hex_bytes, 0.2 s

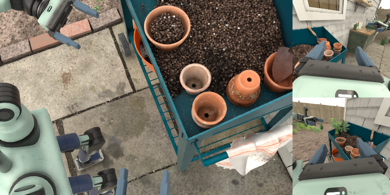R -54 848 93, 11 7 99, 97 -24 -9, 94. L -224 859 498, 88 7 -48, -48 11 -87, 94. Camera 2002, -6 95 32, 100 6 0

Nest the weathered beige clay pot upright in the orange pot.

800800800800800800000800800800800800800083
